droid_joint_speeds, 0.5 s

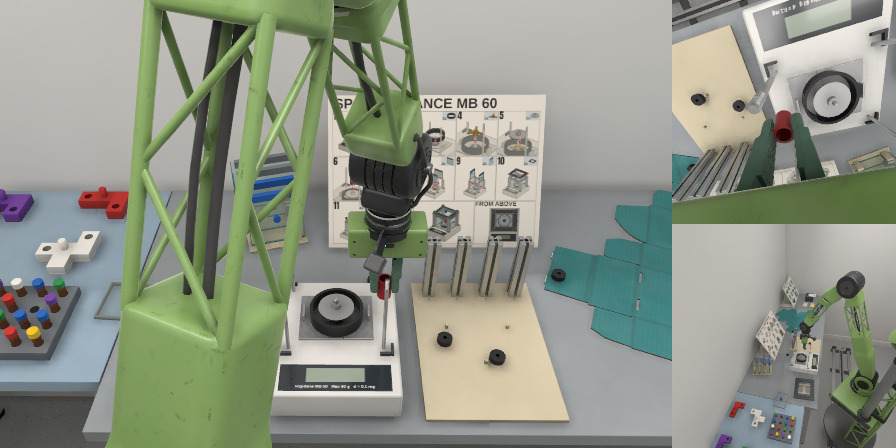R joints -10 20 133 0 27 -24, 580 91 138, 0 0 -100, -56 83 0, 21. Torso joints 577. Base. Camera 7 -235 814, 62 45 -64, 58 -82 -1

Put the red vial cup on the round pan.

[-0.25, 0.00, 0.08, 0.00, -0.08, 0.25, 0.89, 0.000, 0.000, 0.000, 0.000]
